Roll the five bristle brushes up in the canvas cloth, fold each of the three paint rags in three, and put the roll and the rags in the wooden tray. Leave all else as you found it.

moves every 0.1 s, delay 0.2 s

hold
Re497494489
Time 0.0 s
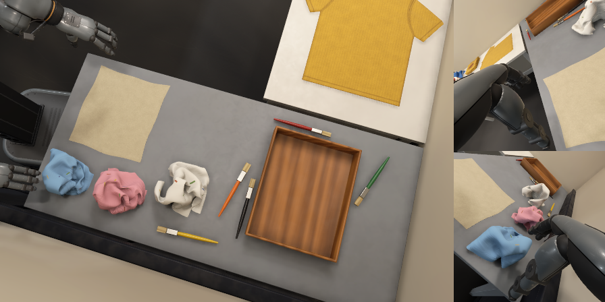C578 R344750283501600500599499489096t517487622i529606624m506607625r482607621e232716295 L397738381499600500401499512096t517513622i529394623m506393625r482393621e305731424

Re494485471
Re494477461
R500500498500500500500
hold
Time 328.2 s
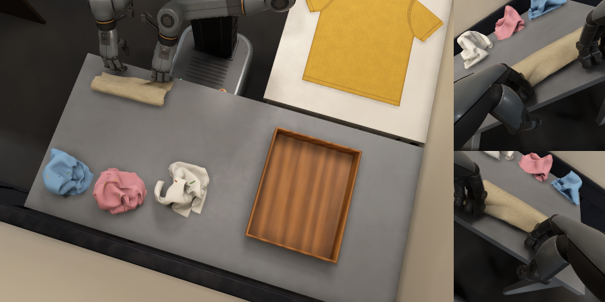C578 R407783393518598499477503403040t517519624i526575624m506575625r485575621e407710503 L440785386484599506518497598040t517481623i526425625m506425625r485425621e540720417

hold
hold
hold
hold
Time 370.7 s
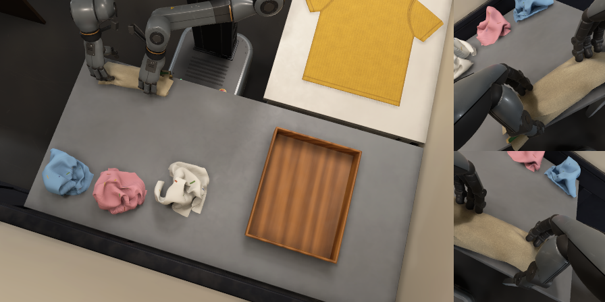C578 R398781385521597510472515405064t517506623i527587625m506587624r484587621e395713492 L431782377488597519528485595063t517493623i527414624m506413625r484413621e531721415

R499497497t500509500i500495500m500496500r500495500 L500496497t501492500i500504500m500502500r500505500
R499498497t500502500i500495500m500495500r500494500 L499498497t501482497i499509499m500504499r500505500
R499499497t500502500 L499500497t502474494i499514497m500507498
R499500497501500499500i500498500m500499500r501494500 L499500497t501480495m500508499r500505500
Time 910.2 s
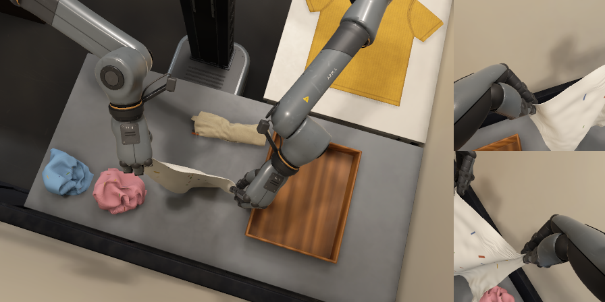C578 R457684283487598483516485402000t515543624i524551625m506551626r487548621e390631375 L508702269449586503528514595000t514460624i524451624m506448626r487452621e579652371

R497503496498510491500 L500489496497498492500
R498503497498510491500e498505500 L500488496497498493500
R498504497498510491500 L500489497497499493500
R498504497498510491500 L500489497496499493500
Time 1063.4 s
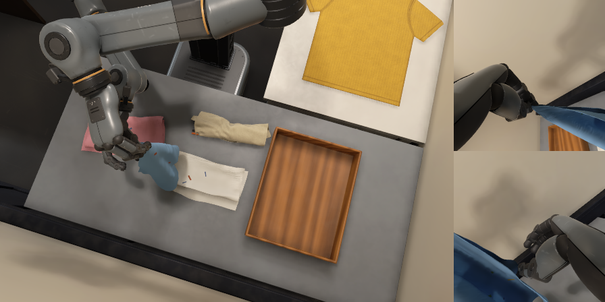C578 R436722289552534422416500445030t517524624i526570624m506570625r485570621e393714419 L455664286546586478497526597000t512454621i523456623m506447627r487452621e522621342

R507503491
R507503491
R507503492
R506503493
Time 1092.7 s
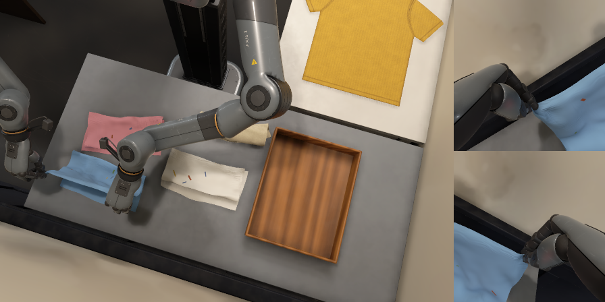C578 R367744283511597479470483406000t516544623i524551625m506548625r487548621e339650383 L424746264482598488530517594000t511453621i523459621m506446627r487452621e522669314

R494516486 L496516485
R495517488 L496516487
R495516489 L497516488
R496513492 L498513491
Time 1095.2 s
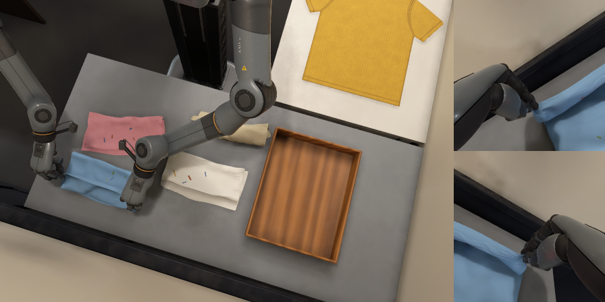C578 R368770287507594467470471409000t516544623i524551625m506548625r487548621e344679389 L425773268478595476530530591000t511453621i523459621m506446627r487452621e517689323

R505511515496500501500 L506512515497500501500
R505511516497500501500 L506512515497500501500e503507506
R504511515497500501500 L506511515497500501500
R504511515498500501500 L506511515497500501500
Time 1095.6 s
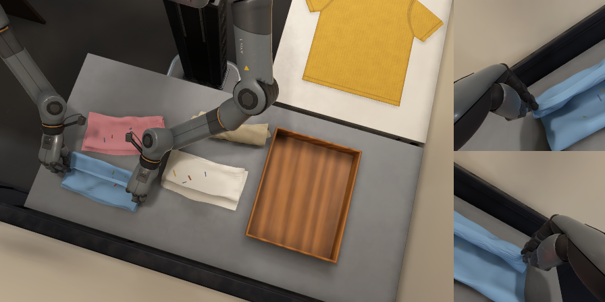C578 R370775293506593463471466411000t516544623i524551625m506548625r487548621e344683394 L427778274477593472529534589000t511452620i523460621m506446627r487452621e519693327

R504511515499500501500 L505512514
R504510514 L505511513
R503508512 L505509511
R502505507 L504506507
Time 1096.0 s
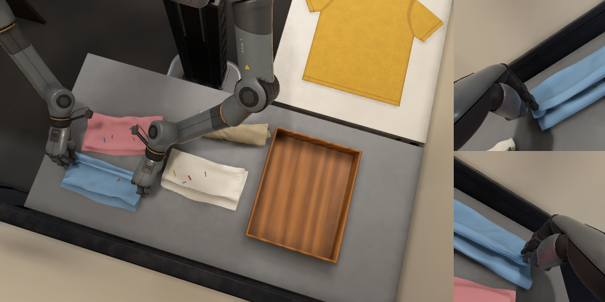C578 R372780299505592460471463412000t516544623i524551625m506548625r487548621e345686397 L429782280476592469528538588000t511451620i523460621m506445628r487452621e520697330

R501503504 L502503503
L501501501
hold
hold
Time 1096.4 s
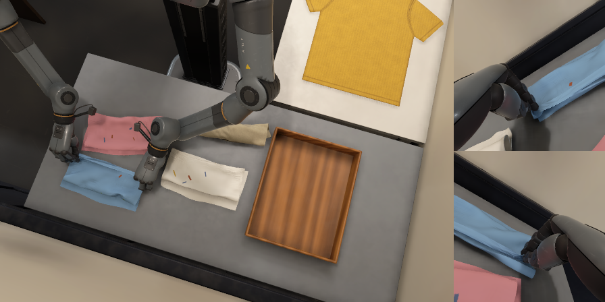C578 R373782302505592460471463412000t516544623i524551625m506548625r487548621e345688399 L430784283475592469528538588000t511451620i523461620m506445628r487452621e521698331

hold
Li500505497
hold
hold
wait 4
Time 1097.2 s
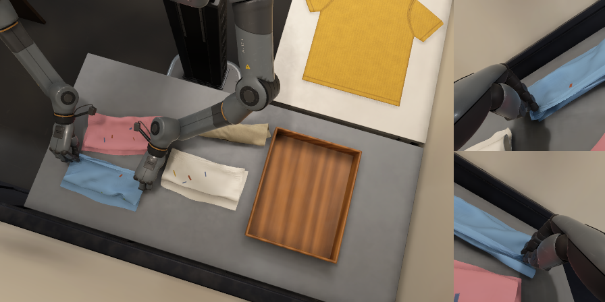C578 R373782302505592460471463412000t516544623i524551625m506548625r487548621e345688399 L430784283476592469528538588000t511450620i523462620m506445628r487452621e521698331

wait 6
Lt509485493
R499499501t503516493i499492496m500498498r500504501 Lt507493497i500497501m500509494r500496500
Rt502497499i501505499m500510501r499515501 L502500500t506510502i502480506m500495498r499486501
R499499501t501482501i501515500m500518500r498518500 L502499501501500500500t504523503i503471505m500489497r498482500
R500499501501500500500t500479501i502516499m500516500r499513499 Lt504527504i502473505m500490499r499487500
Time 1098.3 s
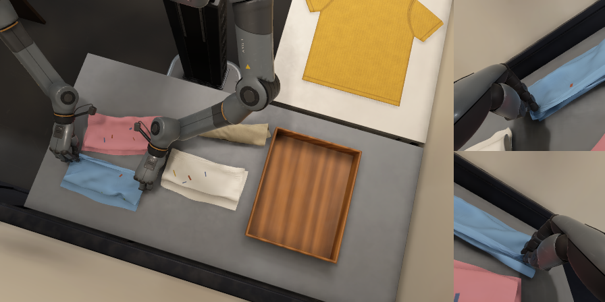C578 R373782302505592460471463412000t516544623i524552625m506548625r487548621e345688399 L430785283476592469528538588000t511450619i523462620m506444628r487452621e521698331

R501499501t499482500i501513499m500515499r499509499 L500499502501500499500t505532506i503470506m500491499r499491499
R501499501t500492500i501506500m500507500 L500499502t509537508i503463509m500496499r500495500
R500499502501500499500t500498500i500501500 L500499501501501500500t511541508i504455510
R501499502m500500501 L500499501t505513501i501484502
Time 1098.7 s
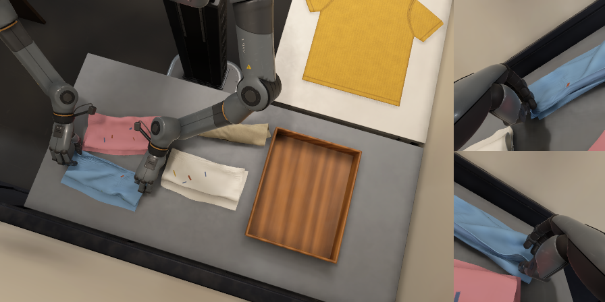C578 R373782302505592461471464411028t517525623i526569624m506568624r486567621e345687399 L430784284476592470528536589004t511461620i524450619m506432625r486433621e522698331

R501498501i500499500 L500499502501500500500t499496500i500504500r500499500
R501499501m500499500 L500499503t497491500i499511500
R501499501501500500500 Lt498491500
R501499501 L501499501i500504500
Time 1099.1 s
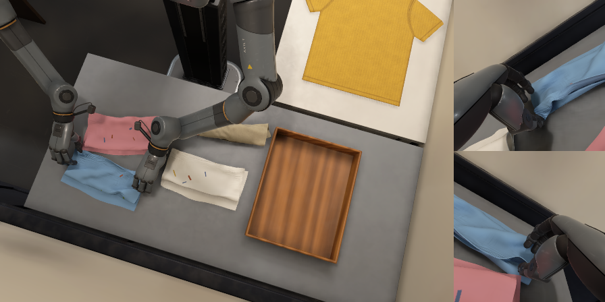C578 R373781303505592462471465411029t517524623i526569624m506570625r485569621e344687400 L431784284476593471529535589038t518482624i526425625m506431625r485431621e522697331

L501500501501500499500
hold
L499499500500500500500
hold
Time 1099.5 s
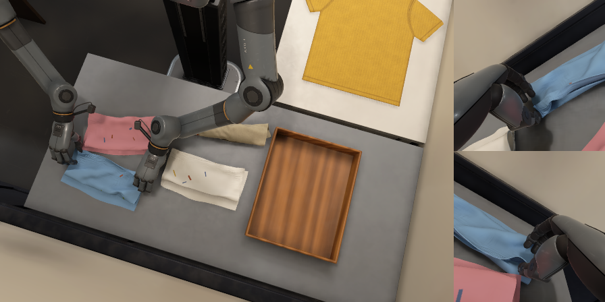C578 R373781303505593463471466411028t517524623i526569624m506569625r485569621e344686400 L431784285477593472529534589028t517476624i526431625m506431625r485431621e523697331

L500500500
hold
R501497501501500500500 L501497501e500496497
R501494502502500499500 L501494502501500500500
R501490503502500499500 L501491503503500499500
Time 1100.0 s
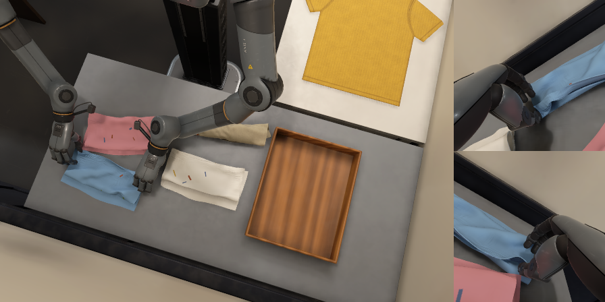C578 R374781303505593463471466411028t517524623i526569624m506569625r485569621e344686400 L431784285477593472529534589028t517476624i526431625m506431625r485431621e523697331

R501487505503500499500 L502487504503500499500
R502485505504500499500e491484500 L501484505503500499500
R502483505504500499500e491482500 L502483505504500498500
R502477504504500498500e490478502 L502478505505500498500
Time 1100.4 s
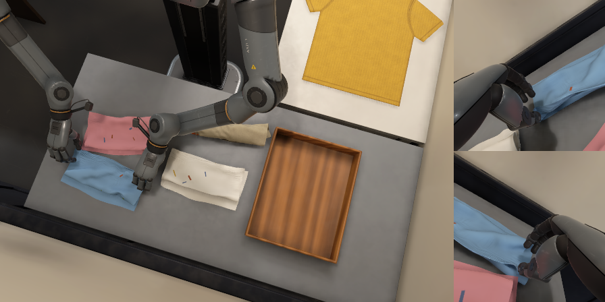C578 R374776305507594467470470409028t517524623i526569624m506569625r485569621e342682401 L431779286478594475529531591028t517476624i526431625m506431625r485431621e525694329

R501472504504500498500e490475501 L502473505505500498500
R502469504505500498500 L501469505505500498500
R502469505505500498500 L501469505505500499500e509480490
R502475504504500499500 L501475504504500499500
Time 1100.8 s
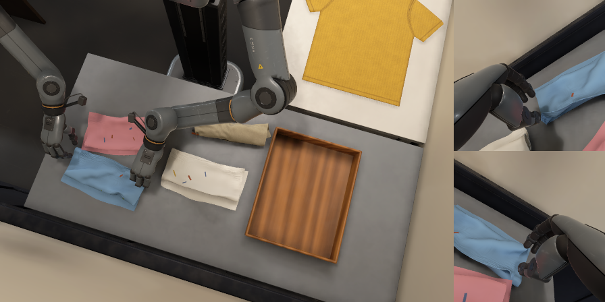C578 R375767307509596472470476408028t517524623i526569624m506569625r485569621e337673401 L432770288480596481530524592028t517476624i526431625m506431625r485431621e529688326

R501484503503500499500 L501484503503500499500
R500492501 L500492502
hold
hold
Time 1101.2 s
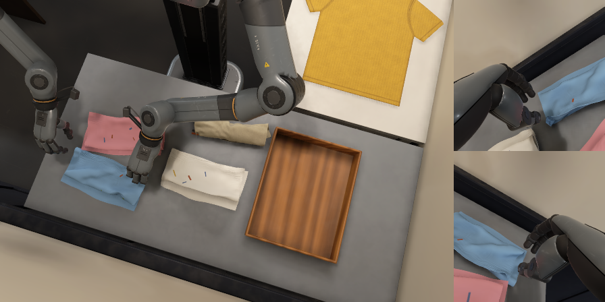C578 R376756309511597478469483406028t517524623i526569624m506569625r485569621e334664402 L433759291481597487530518594028t517476624i526431625m506431625r485431621e533682323

hold
R502501505501499501500t500494500i501506500m500506500r499507500 L501501508501499499500t500505500i501495500m500494500r500495500
R504503511502497501500t500490500i501510500m500510500r499510500 L502502517501497499500t500510500i501490500m500490500r499490500
R506504520502495501500r499509500 L502504529501495499500
R509506527502494501500 L503505539502494498500e496513507
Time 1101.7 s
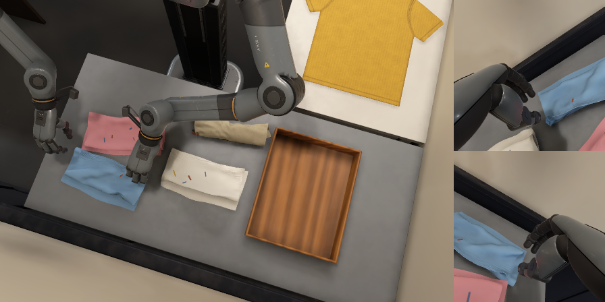C578 R376756310511597479470483406031t517523623i526570624m506570625r485570621e334663403 L433759292482598488530517594030t517476624i526430625m506430625r485430621e533682323

R509506529502494502500 L503506545502493498500e494514507
R509507529503493502500 L503506545502493498500e493517509
R509507528503493502500 L503506544502493498500e493519511
R509507529503493502500 L503506543502493498500e492520513
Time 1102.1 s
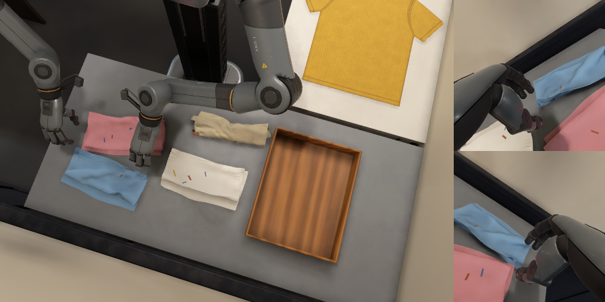C578 R379759321510598483478485404048t517515623i526579624m506579625r485579621e333662408 L434761307485598489522514597048t517485624i526421625m506421625r485421621e532687326

R509507529503494502500 L503506542502493498500e491521514
R509506527503494501500 L503506541502494498500e490520514
R507505522503495501500 L503505533502495498500e492516512
R504503514502497501500 L502503522501496499500e494510509
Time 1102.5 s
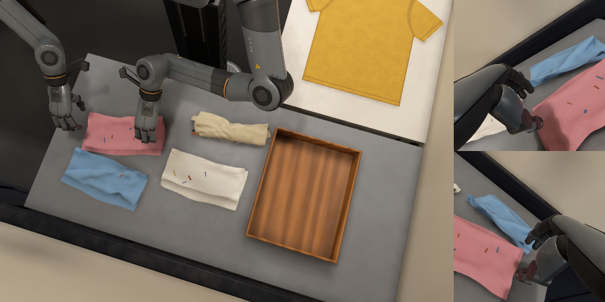C578 R383762333508599488488489401048t517514623i526579624m506579625r485579621e333660412 L435763327489599491511511599048t517485624i526421625m506421625r485421621e528696331

R503502506501498500500 L501502511e497505505
R501501502
hold
hold
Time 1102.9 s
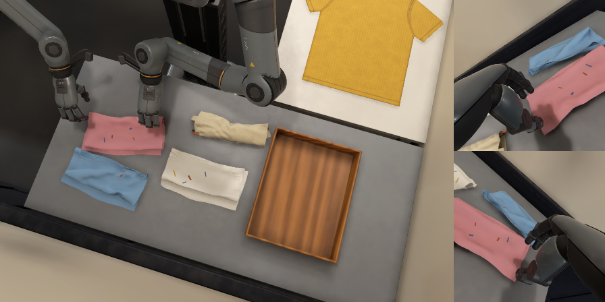C578 R385763340508599491494491401048t517514623i526579624m506579625r485579621e332659415 L436765337491599491506509599048t517485624i526421625m506421625r485421621e525701335

R501506499t500498500i500503500m500503500r500503500 L499505500t500502500i500498500m500498500r500498500
R502512498t500495500i500505500m500505500r500505500 L499512499t500505500i500495500m500495500r500495500
R505520496499500499500e503516491 L499520498
R505526494 L499526497500500501500
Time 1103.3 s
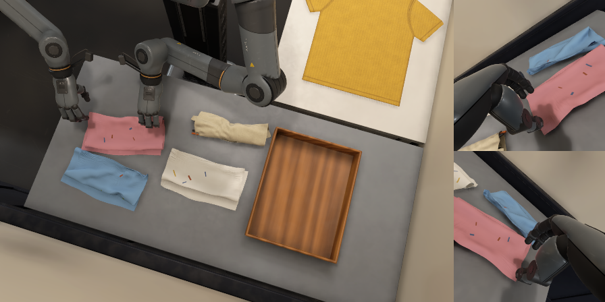C578 R385764340508599491494492401048t517514623i526579624m506579625r485579621e333660414 L436765337491599492506509599048t517485624i526421625m506421625r485421621e525701336

R506529494499500499500 L499529497
R505527496 L499527498499501501500e495505504
R503522498 L500522499e495503502
R502518499 L500517499e496503503
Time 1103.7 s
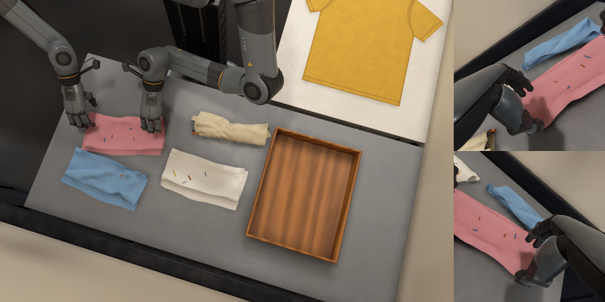C578 R387775338509599490494491401058t517510623i527584624m506584625r484584621e335669411 L436776336490599491506509599057t517490624i527416625m506416625r484416621e524704338

R501514500 L500514500e497503504
R500510500 L500511500e498503503
R500506500 L501507500e499502502
R500504500 L501504500e499501501
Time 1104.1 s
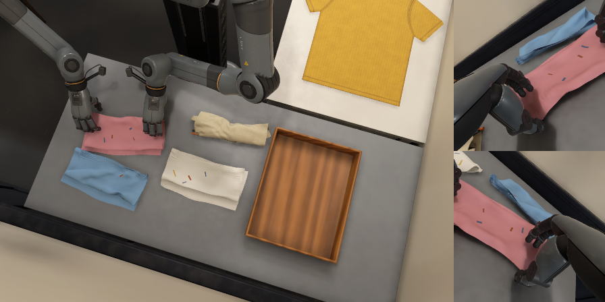C578 R388784337509599490494490401058t517510623i527584624m506584625r484584621e337676409 L435785336490599491507510599057t517490624i527416625m506416625r484416621e522705339

hold
Lt500501500
hold
hold
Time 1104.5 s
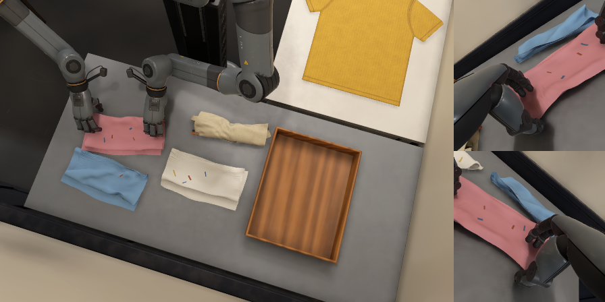C578 R388785337509599490494490401058t517509623i527584624m506584625r484584621e338677409 L435786336489599491506510599057t517490624i527416625m506416625r484416621e521705340

R500501500500500501500 L501504500500499499500t500502500
R500501500501500502500 L500503500501499498500
R500501500502500502500 L500502500501500498500
R500501500502500502500 L500501500501500498500
hold
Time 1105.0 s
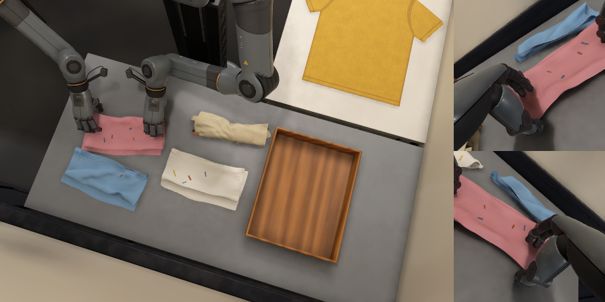C578 R388785337508599491494491401058t517510623i527584624m506584625r484584621e338677408 L435786336491599493506508600057t517490623i527416625m506416625r484416621e521706340

hold
Rt499504500i500497500m500497500r500497500 Lt500498500i500503500m500503500r500503500
Rt500507500i499494500m500495500r500495500 Lt500495500i500505500m500505500r500505500
Rm500495500 Lm500505500
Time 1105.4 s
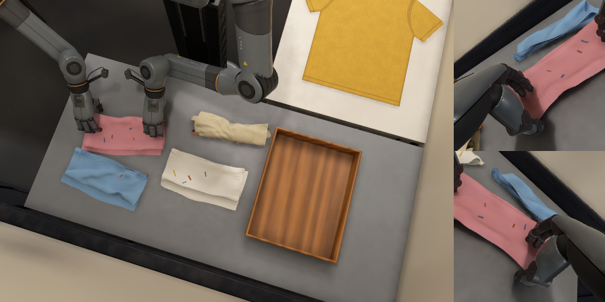C578 R388785337506600493494493400057t517510623i527584624m506584625r484584621e338677407 L435786336492600494506507600057t517490623i527416625m506416625r484416621e521706340

Rt500505500i500495500m500495500r500495500 Lt500495500i500505500m500505500r500505500
Rt500504500i500495500m500495500r500495500 Lt500496500i500505500m500505500r500505500
Rm500495500r500495500 Lt500496500i500505500m500505500r500505500
Rt500504500i500496500m500495500r500495500 Lt500496500i500505500m500505500r500505500
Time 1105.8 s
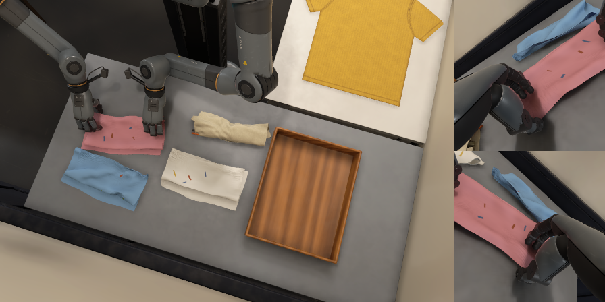C578 R388785338506600492494493400046t517516623i526578624m506579625r485579621e338677407 L435786336493600494506507600049t517487623i526421625m506422625r485421621e521706340

Rt500504500i500496500m500495500r500495500 Lt500496500i499505500m500505500r500505500
Rt500504500i500496500m500495500r500495500 Lt500495500i499505500m500505500r500505500
Rt500504500i500496500m500495500r500495500 Lt500495500i499505500m500505500r500505500
Rt500504500i500496500m500495500r500495500 Lt500495500i499506500m500505500r500505500
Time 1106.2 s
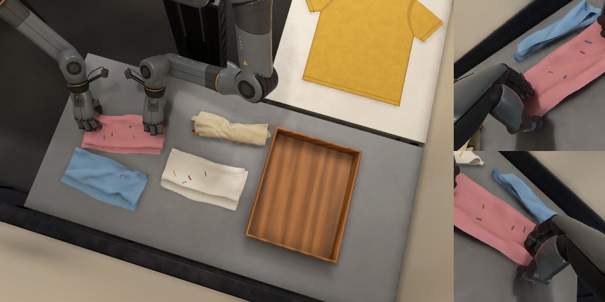C578 R388785338506600492494493400037t517519623i526573624m506573625r485572621e338677407 L435786336493600494506507600039t517483624i526428625m506428625r485428621e521706340

Rt500504500i500496500m500495500r500495500 Lt500495500i499506500m500505500r500506500
Rt500504500i500496500m500495500r500495500 Lt500495500i499506500m500505500r500506500
Rt500504500i500496500m500495500r500495500 Lt500495500i499506500m500505500r500506500
Rt500504500i500496500m500495500r500495500 Lt500495500i499506500m500506500r501506500
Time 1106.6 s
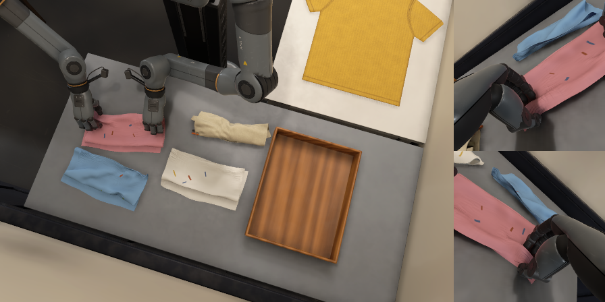C578 R388785337506600492494493400027t517524624i525568624m506568625r486566621e338677407 L435786336493600494506507600028t517478624i525435625m506433625r486434621e521706340

Rt500505500i500496500m500495500r500495500 Lt500494500i499506500m500506500r501506500
Rt500505500i500496500m500494500r500495500 Lt500494500i499506500m500506500r501506500
Rt500505500i500496500m500494500r500495500 Lt500494500i499507500m500506500r501506500
Rt500505500i500496500m500494499r500495500 Lt500493499i499507499m500506499r501506500
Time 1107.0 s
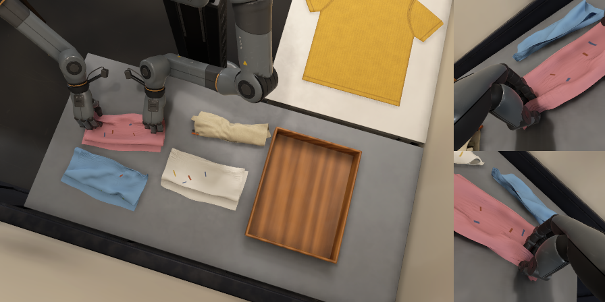C578 R388785337506600492494493400020t517527624i525563624m506563625r486561621e338677407 L435786336493600493506507600018t517474624i525441625m506438625r486441621e521706340

Rt500506500i500495500m500496499r500495500 Lt500493499i499507498m500506499r501506499
Rt500506499i500495500m500499499r500495500 Lt500493499m500506499r500506499
Rt500507500i500495500r500495500 Lt500497500m500505500
Rt500507500i500495500r500495500 Lt501498500m500505500r500502500
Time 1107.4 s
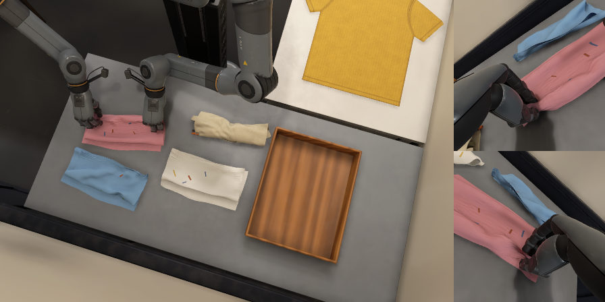C578 R388785337506600492494493400009t517532624i524558625m506558625r487554621e338677407 L435786336493599493506507600005t516469624i524449625m506445625r487449621e521706340

Ri499494499 Lt501493498m500502499
Rt500502499i499493499 Lt502482495i499508497m500505497
Rt500510497m500498500r500501500 Lt503473490i499513494m500507495
Rt501520493i499489495m500495498r500501500 Lt504471488i499515493m500508495
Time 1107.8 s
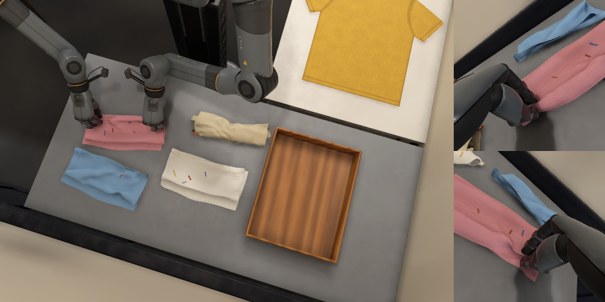C578 R388785338506600492494493400004t517536625i524555626m506559625r487548621e338677407 L435786336492599493506507600003t516468624i524450624m506449625r487452621e521706340

Rt503529489i499484493m500493497 Lm500508496
R500502500t504530487i499483492m500493497 Li499516493
hold
hold
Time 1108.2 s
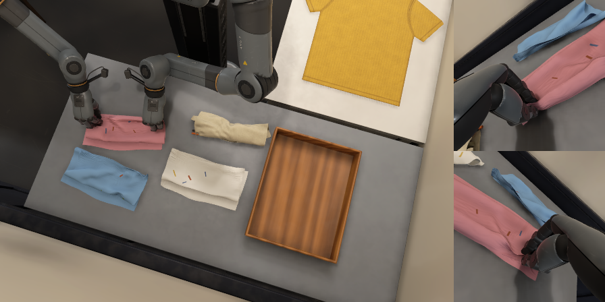C578 R388785337506600492494493400000t516539624i524554626m506556624r487549621e338677407 L435786336492599493506507600000t516465624i524450625m506449624r487452621e521706340

Lt504472489
Lm500508496
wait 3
Lm500509496
hold
Li499517492
L501502500
R500502500
Lt504472488
hold
hold
L501501500
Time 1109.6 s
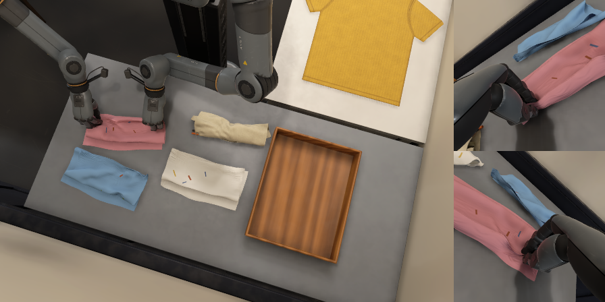C578 R388785337506599492494492400000t515542623i524554626m506556624r487549621e338677407 L435785336492599493506507600000t516465624i524449625m506449625r487452621e521706340

hold
hold
R500502501
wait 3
R500500500 L501499499
R500497499 L501496498
R500493498 L500492497
R500489497 L500489497
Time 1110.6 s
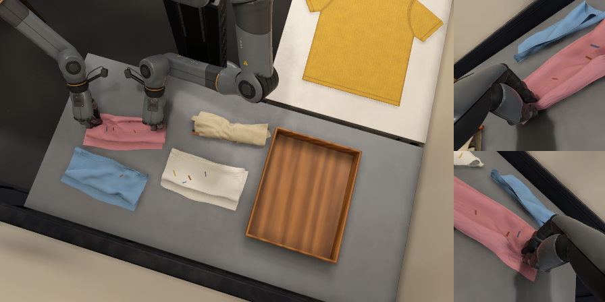C578 R388784337506600492494493400000t515542623i524554625m506557624r487549621e338676407 L435785336492600493506507600000t516465624i524449625m506449625r487452621e521706339

R500487496 L500487497
R500487496t505524489 L500488497
R500490497e498492496 L500491497e500495494
R500493498 L500493498
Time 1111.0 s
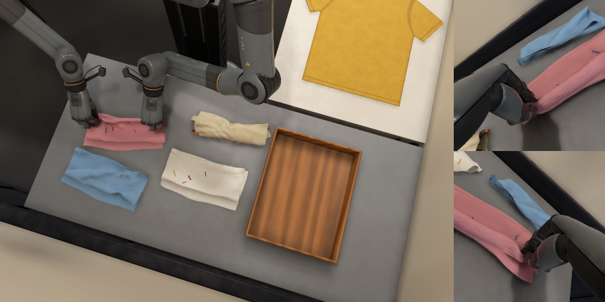C578 R388780336506600492494493400000t515543623i524554625m506557624r487549621e337674407 L435781335492600494506507600000t516465624i524449625m506449625r487453621e522704338

hold
hold
hold
hold
R500502501
